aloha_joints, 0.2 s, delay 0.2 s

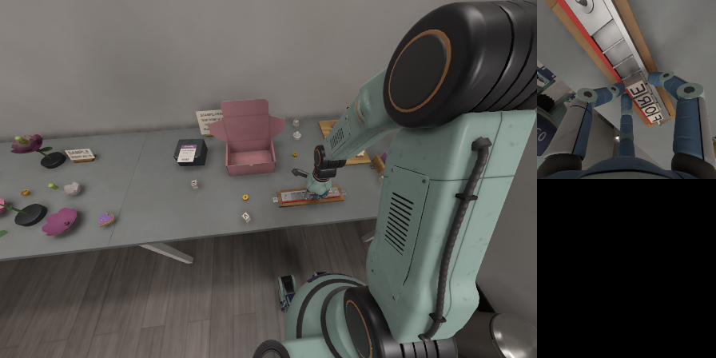R joints 1 24 128 -2 19 61, 362 -10 45, 1 -1 -100, 50 -87 2, 27, tips 0 -11 146, 37 21 147, -10 6 146. Torso joints 283. Base. Head -6 57. Camera 41 203 700, 54 -5 -84, -10 -100 0
[0.017, 0.423, 2.241, -0.032, 0.336, 1.065, 0.19, 0.000, -0.011, 0.146, 0.037, 0.021, 0.147, -0.010, 0.006, 0.146, 0.283, 0.000, 0.000, 0.000, -0.098, 1.002]

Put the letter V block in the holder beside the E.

[0.007, 0.330, 2.244, -0.029, 0.426, 1.036, 0.20, 0.000, -0.012, 0.146, 0.037, 0.021, 0.147, -0.010, 0.006, 0.146, 0.283, 0.000, 0.000, 0.000, -0.097, 1.002]
